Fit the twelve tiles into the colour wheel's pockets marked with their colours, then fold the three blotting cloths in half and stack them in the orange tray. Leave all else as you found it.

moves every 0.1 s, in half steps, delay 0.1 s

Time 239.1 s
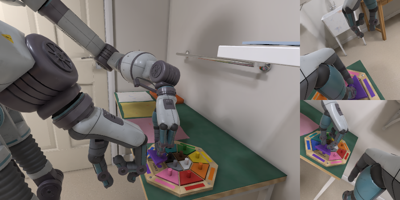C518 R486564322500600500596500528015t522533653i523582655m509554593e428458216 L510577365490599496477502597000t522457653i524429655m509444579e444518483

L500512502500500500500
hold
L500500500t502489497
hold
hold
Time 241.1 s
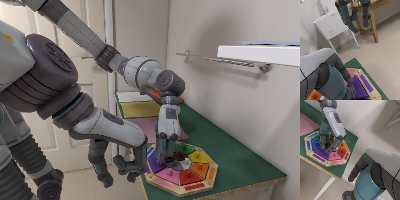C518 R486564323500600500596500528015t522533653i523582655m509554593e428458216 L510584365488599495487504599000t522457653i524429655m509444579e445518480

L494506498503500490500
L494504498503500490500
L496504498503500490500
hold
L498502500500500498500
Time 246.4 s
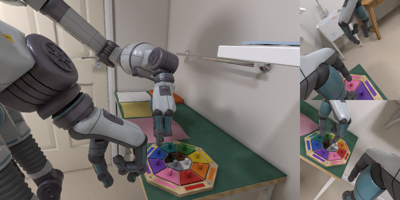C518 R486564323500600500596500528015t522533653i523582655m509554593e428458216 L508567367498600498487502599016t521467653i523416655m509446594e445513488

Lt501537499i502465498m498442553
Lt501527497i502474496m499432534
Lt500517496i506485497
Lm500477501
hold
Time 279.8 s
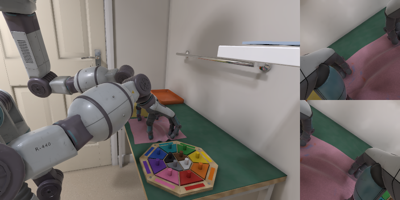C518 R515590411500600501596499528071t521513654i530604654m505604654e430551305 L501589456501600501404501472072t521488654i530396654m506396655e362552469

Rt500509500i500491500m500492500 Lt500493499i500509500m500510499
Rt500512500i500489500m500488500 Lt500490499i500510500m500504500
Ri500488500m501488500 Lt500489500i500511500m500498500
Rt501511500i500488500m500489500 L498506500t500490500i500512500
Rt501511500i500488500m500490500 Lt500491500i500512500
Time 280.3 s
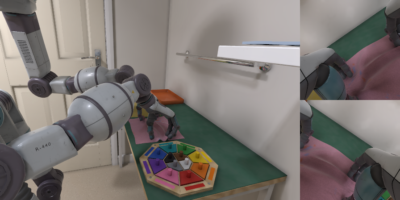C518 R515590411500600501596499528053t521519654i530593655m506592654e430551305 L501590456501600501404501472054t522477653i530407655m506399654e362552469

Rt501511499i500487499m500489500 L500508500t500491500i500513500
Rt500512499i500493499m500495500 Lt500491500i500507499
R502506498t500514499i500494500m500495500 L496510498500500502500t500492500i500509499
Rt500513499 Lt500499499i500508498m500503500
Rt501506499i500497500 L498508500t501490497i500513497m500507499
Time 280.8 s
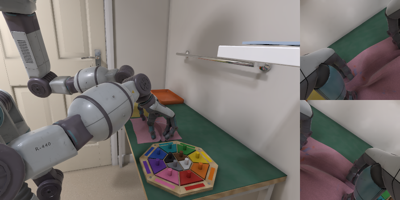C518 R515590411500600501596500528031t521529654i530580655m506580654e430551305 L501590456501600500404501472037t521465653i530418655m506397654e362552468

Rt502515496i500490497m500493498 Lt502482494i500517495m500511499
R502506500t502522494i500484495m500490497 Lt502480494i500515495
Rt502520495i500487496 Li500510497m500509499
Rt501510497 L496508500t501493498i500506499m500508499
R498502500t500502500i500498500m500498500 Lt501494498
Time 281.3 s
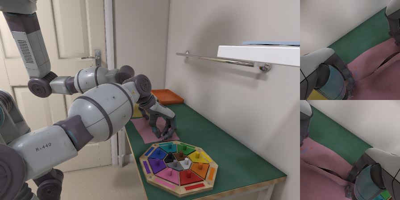C518 R515590411500600501596499528001t523548650i530567651m506571652e430551305 L501590456501600501404501472008t523448648i530434651m506407653e362552468

Rt499498501i500500501m500499501 Lt501492498i499508498m500506500
R500504500t499496501i500501501 Lt501491498m500505500
Rt499496502i500501501m500499501 Lt501492498m500505500
Rt499495502m500500501 Lt501493498i500508498
Rt500495502i500502502 Lt501497500i500506499m500501501
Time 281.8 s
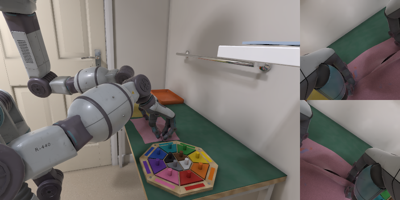C518 R515590411501600501596499528003t522545651i530568653m506569653e430551305 L501590456501600500404501472003t522448649i529434652m506414653e362552468

Rm500500501 Lt501500501i500504500m500499501
Rt499491502i500506502m500505502 Lt501503502i500499501m500496501
Rt499479503i500525504m500522504 Lt500521504i500480504m500487502
R500506500t500466503i500539504m500537503 Lt500537503i500464503m500477501
Rt500461501i500543501m500541501 Lt500541502i500459502m500477500
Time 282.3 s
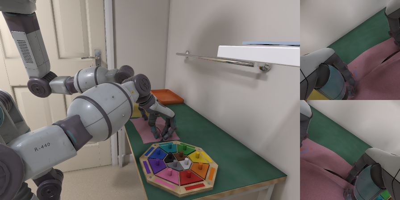C518 R515590411501600501596499528024t521533654i530576655m506579655e430551305 L501590456501600500404501472019t522458652i530429654m506407654e362552469

R504508500t500468498i500539498m500533498 Lt500541499i500464500m500481499
R506508500t500483498i500537494m501522497 L502508502t500534497i500462497m500492500
R506504502t500494499m501521497 L502508502t500526496i500470495
Rt500498500i500503500m501516498 L502506502t500507498i500476495
Ri500493502m500506499 L500504502t500495501i500501500m500500501
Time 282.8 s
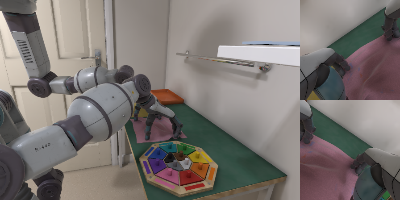C518 R515590411501600501596499528110t521497653i530629652m506625653e430551305 L501590456501600501404501472109t522510651i530376652m506387654e362552469

R500502500i500491502m499494501 Lt500487503i500514503m500501500
R500504500t500503500i500494501m499495502 Lt500485503i500519504m500503500
R500506500t500507501i500495501m500495502 Lt500495501i500506502m500499500
Rt500510501i500494501m500496501
Rt500507501i500496501 Lm500498500
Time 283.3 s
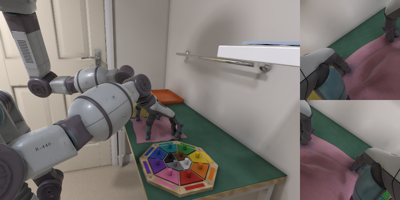C518 R515590411501600501596499528101t521499654i530617655m506624654e430551305 L501590456501600501404501472090t522497654i529387655m506387654e362552469

Rt500504500i500499500m500497500
R500506500t500503500i500501500
Rt500501500i500502500
Lm499498501
hold
Rt500501500
Rm500498501
hold
Ri500501499
Rm500499500
hold
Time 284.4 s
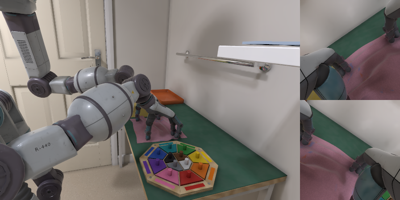C518 R515590411501600501596499528100t521500653i530617655m506623654e430551305 L501590456501600501404501472092t522498653i530386655m506386655e362552469

R500502500498500504500 L502502502498500504500m499497500
R502500500497500508500m500498500 L504500502497500510500
R506498502495500512500 L506500504495500514500
R506500502495500514500t500496500i500502500m500495501 L506500504495498514500
R506500502495500514500m500494501 L504500504495498514500
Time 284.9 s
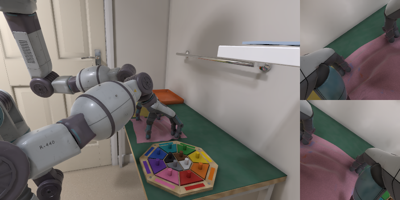C518 R515589411497600499596504528099t521500653i530617654m506623654e432551307 L501589456496600499404496472092t522498653i530386655m505386654e365552469

R502502500495500516500 L504502502495500516500m500497501
R504504502497500514500m499494501 L504504504497500514500m500497501
R504506502 L506506504i500501500m500497501
R506508502m500494501 L510508503498500504500
R512506503m500495501 L517508507
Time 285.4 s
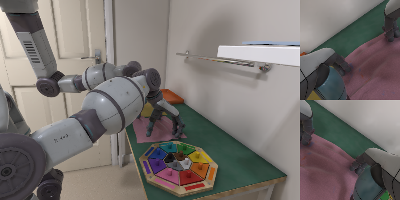C518 R517588411488599496595513528103t521496653i530619654m506620654e436550310 L502588456487599496405487472091t522498653i530387655m506387654e372552470

R518506505 L523506508m500494501
R521504506 L527506510i501496499m500493500
R523504506m500501501 L527506508i501495499m500492500
R523504506m500504501 L525506508
R520506504m500506501 L525506506m500491501
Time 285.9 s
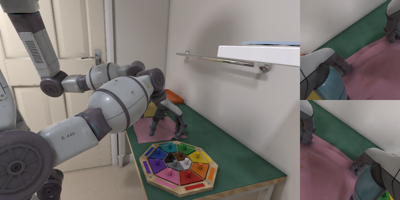C518 R520588413487599496595513528099t521496653i530618654m506612655e439550313 L507588458487599496405486472090t522498653i530387654m506388654e377552470

R521506506m500508501 L527506506i500498500
R523506506i500502500m500510500 L525506508m500492500
R523506506m500511500 L525508508m500492500
R523506506m499512500 L525508508i499501500
R523506506m499511500 L525508508
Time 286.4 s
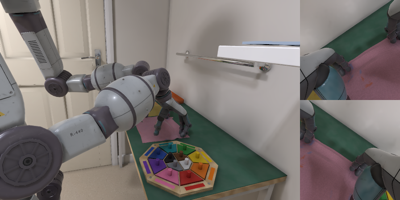C518 R525588414487599496595514528100t521496653i530619655m506614655e442549315 L513588459487599496405486472093t522498653i530384654m506386654e383551470

R521506506m499511500 L523506508i500501501
R514506505 L517506507
R510506503m500510500 L510506503
Rm500510500
Li500497499
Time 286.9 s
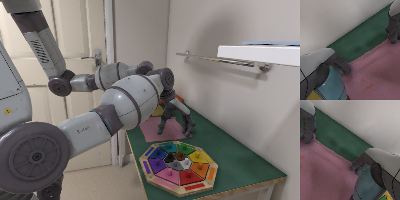C518 R529588415487599496595514528102t521496653i530620655m505618655e445548317 L517587461487599496405486472092t522498653i530388655m506384654e387550470

hold
Lm500496501
hold
Rm501507499
R502506500 L502506500
R502500500 L502500500m499496500
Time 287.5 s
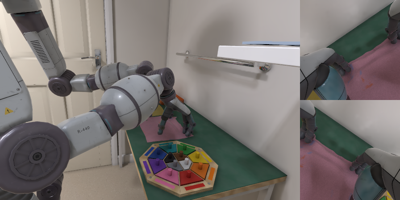C518 R529588415487599496595514528104t521496653i530620655m506621654e445548317 L517587461487599496405486472093t522498653i530386654m506385655e387550470

R502492500 L502492500
R504482500m500502500 L502484502m500497500
R502478500t500503500i500497500m500496501 L500478500t500498500i500504500m500503500
R498482500t500506500i500493500m499491501 L498482500t500494500i500507500m501508500
R498490500t500509500i500491500m499488500 L498490500t500491500i500510500m500511500
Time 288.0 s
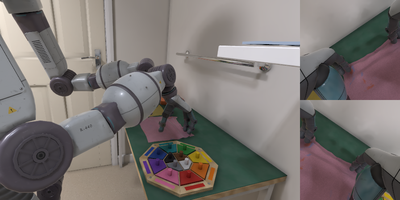C518 R529584415486599496595514528103t521498653i530618655m506624654e446548317 L517584461486599496405486472092t522497653i530387654m505383655e388550471

Rt500510500i500490500m500488500 Lt499489500i500511500m500511500
R500500500500500498500t500511500i500489500m500489500 L500500500500500498500t499489500i500511500m500511500
R500502500t500511500i500489500m500490500 Lt500490500i500511500m500511500
R500502500502500496500t500510500i500489500m500489500 L498502498502500496500t500491500i500511500m500511500
R500502500502500496500t500509500i500489500m500489500 L498502498502500496500t500491500i500511500m500511500
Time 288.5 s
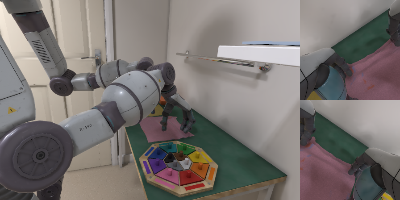C518 R529583415487599496595513528070t521514653i530601655m506606654e446548317 L517583461487599496405487472059t521482653i530404654m506400655e387550471

R498504498502500496500t500509500i500489500m500489500 L496504498502500496500t500491500i500505500m500511500
R500504498502500496500t500509500i500489500m500489500 L496504500502500496500t500491500i500505500m500506500
R500504500502500496500t500509500i500495500m500489500 L496504500502500496500t500497500i500503500m500506500
R500502500502500494500t500508500i500496500m500495500 L498504500502500494500t500496500i500503500
Rt500503500m500495500 L498502500t500497499i500502500m500503499
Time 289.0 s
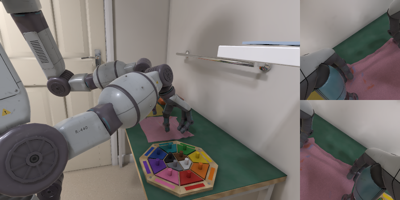C518 R530583415492600498596509528040t521527653i529587655m506589655e444548316 L517583461492600498404491472037t521471654i530414654m506413655e384551471

R498502500500500496500t500499500i500499500m500499500 L496504498502500496500t500499500i500501500
R500502500502500494500t500503499i500496499m500497499 L498502498502500494500t500499500
R498504500502500494500t500501500i500499500m500499500 L496504498
R498504500502500496500t500502500i500499500 L496502500502500496500
R500502500502500496500t500505499i500498500m500498500 L498500500502500494500
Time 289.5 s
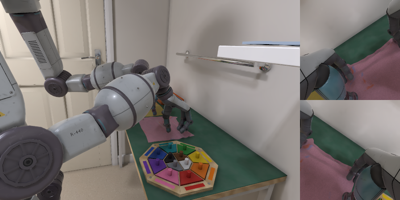C518 R530584415497600499596504528034t521531653i529584654m506586654e442549314 L516584460496600499404496472033t521469653i530416654m506415654e381551470

R500504500502500496500t500501500i500501500m500499500 L498502500502500494500
R500502500502500496500 L498502500
L498504498500500498500
R500502500500500498500 L498502498500500498500
R500502500500500498500 L500504500
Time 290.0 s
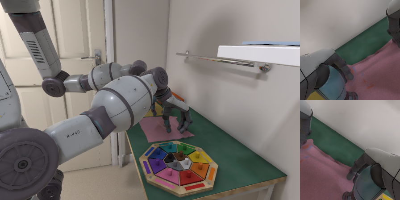C518 R530584415500600500596500528032t521532653i529585654m506585654e441549313 L516584460500600499404500472033t521469653i530416654m506415654e379551470

R500506500 L500506502
R500508500 L500508500
R500514500 L500512500
R498516500 L500516500
R498516500 L500516500
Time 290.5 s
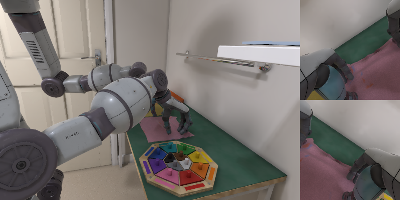C518 R530586415500600500596500528033t521532653i529585654m506585654e440549313 L516586461500600500404500472033t521469653i530416654m506415654e378552470

R500514500 L500514500
R500510500 L500510500
R500508500 L500508500
hold
hold
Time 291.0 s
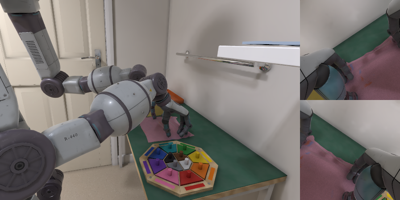C518 R530589415500600500596500528033t521532653i529585654m506585654e439550313 L516589461500600500404500472033t521469653i530416654m506415654e377552469

hold
R496500498 L498500498502500498500
R494500498502500498500 L496500498
R496500498
hold
hold
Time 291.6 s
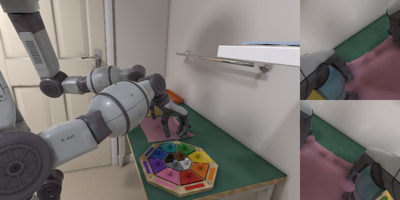C518 R529589415501600501596498528033t521532653i529585654m506585654e438550312 L516589460501600500404501472033t521469653i530416654m506415654e376552469

L500502500
hold
hold
hold
R500504500 L500504500
R500508500 L500508500
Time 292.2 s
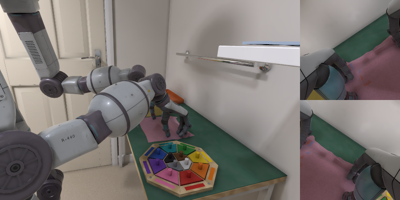C518 R529589415501600501596498528033t521532653i529585654m506585654e438550312 L516589460501600500404501472033t521469653i530416654m506415654e376552469

R500510500 L500508500
R500510500 L500510500
Rt500499500
R500508500
L500508500
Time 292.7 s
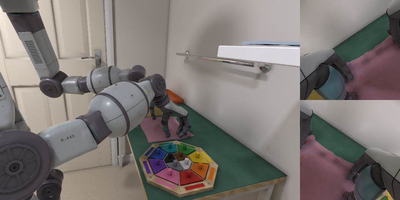C518 R529590415501600501596499528032t521532653i529585654m506585654e438550313 L516589460501600500404501472033t521468653i530415654m506415654e376552469

hold
Rt501498501
Rt501500500i500498500m500498500 L500506500t500498500i500502500m500501500
R502506500t500503500i500495500m500495500 Lt500496500i500505500m500504500
Rt500504500 Lt500495500
R500506500i500495500m500495500 Li500506500m500504501
Rt500505500i500495500m500495500 Lt500494500i500505500m500504501
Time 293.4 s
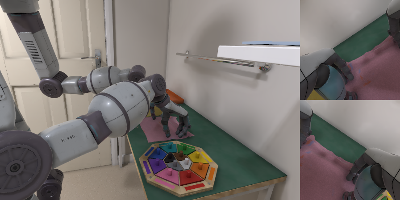C518 R529590415501600501596499528028t521532653i529581655m506582655e438550313 L515589460501600500404501472029t521467653i530418655m506419654e376552469

Ri500495500m500495500 Li500505500m500504500
Rt500505500i500495500m500495500 Lt500493500i500506500m500506500
Rt500506500i500495500m500495500 Lt500492499i500506500m500506500
Rt501507500i500495500m500495500 L502508502502500498500t501491499i500506500m500505500
Rt501508499i500495500m500495500 Lt501490499i500506500m500506500
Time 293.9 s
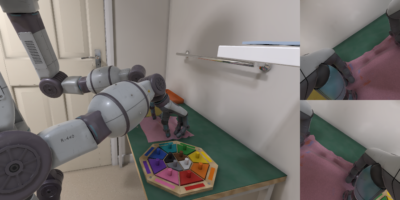C518 R529590415501600501596499528019t521535654i529573655m506574655e438550313 L515589460501600500404501472019t521465654i530427655m506425655e376552469

Rt501509499i500495500m500495500 Li500506500m500506500
Rt501510499i500494500m500495500 Lt500490499i500506500m500506500
Ri500494500m500495500 L504508504t500489498i500507499m500506499
Rt500510499i500494500m500494500 Lt500489499i500507499m500506500
Rt500511499i500495499m500494500 L502508502t500489499m500506500
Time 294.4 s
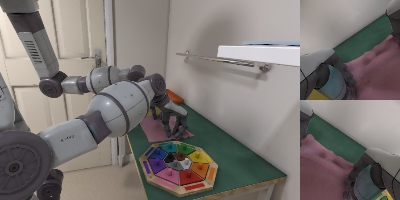C518 R529589415501600501596499528007t521538655i529566655m506566655e438550313 L515589460501600501404501472006t521460655i530434655m506434655e376552469

Rt500511499 Lt501487497i500506498m500502499
R504508500t500512498 Lt502479493i499512496m501506497
Rt501513498 Lt504469488i499517492m501508495
Rt501513497i500498500m500498499 L502508502t503472489i499517493m501510496
Rt502522493i500492497m500495497
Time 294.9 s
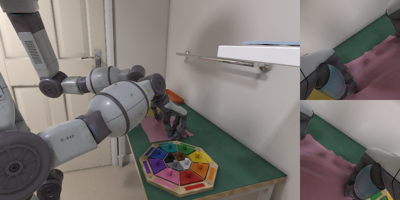C518 R529589415501600501596499528000t521544655i529559654m506561655e438550313 L516589460502600501404502472000t521451653i529440654m506438654e376552469

Rt503530488i499485493m501492495
R504506500t504531487i499483492m501493496
R504506500t504529488
hold
R502508500
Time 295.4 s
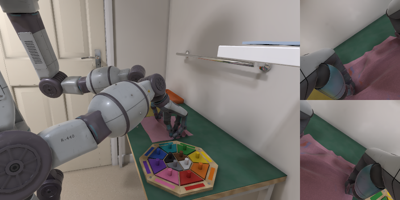C518 R529590415501600501596499528000t520549654i528561654m506558653e438550313 L516589460502600501404502472000t519452654i526440654m506440654e376552469

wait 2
R502502498 L500504500
R502496498 L500496500498500502500
R500482498498500500500 L498482498
R494468498 L492470499498502502500t506471489
R480468496498500502500 L475472494498502502500
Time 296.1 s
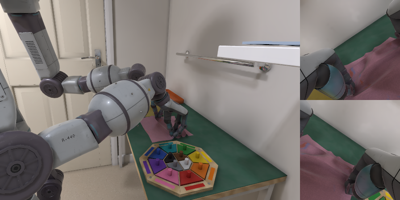C518 R529587414501600500596499528000t520550654i528561654m506558653e438550312 L515587460501600500404501472000t518452654i526440654m506440654e376552469

R463480491 L459482491
R455490487 L451492488
R451496486t502502500i502503501m500507502 L449496486500500502500
R451500486 L447500486
R451504486i502502500e472502474 L449502488
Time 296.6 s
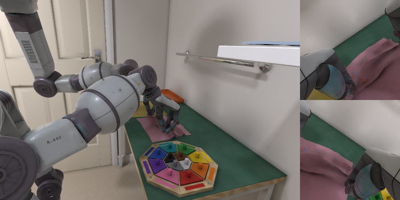C518 R519583412500600500596500528000t520549654i529563655m506560654e433551309 L504583457500600500404500472000t518452654i526440654m506440654e368552470

R455512487t501503499 L451510490
R459522489t501505499i500498499m500499500 L455518487
R471532492t501505498m500499499 L469528490
R486534495t501503499i499498499 L484534495
R494528498t501502499 L494532498
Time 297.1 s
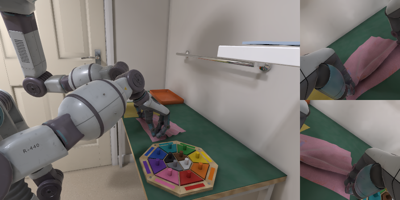C518 R509587409500600500596500528000t521551654i530565655m506564654e425552304 L493587455500600500404500472000t518452654i526440654m506440654e356552468

R498520500t501503499i500498499 L498520500
R500510500t502514495i500487496m500493498 L498512498
Rt504523492i499482494m500490497 L498512498
Rt504527489i498480492m501489496
Rm501491496 L500512500m500507496
